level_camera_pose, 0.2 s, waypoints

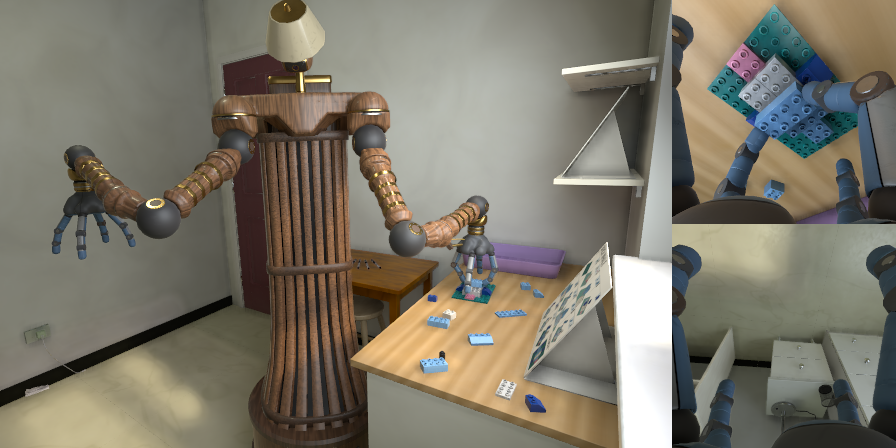R -801 280 1189, 0 100 0, 26 0 -97, 195, tips 0 -110 179, 109 0 179, 0 109 179, -109 0 179. L 510 508 1363, 0 100 0, -86 0 51, 57, tips 0 39 178, 116 0 177, 1 -38 178, -116 0 177. Base. Camera 566, -1 20 98, 100 4 0
R300570547500600500526500403195t500500500i500500500m500500500r500500500 L627627591500600500414500551057t500500500i500500500m500500500r500500500 B500500500

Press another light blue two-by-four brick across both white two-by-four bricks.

L628628591500600500414500551042t500476489m499533483r499500500
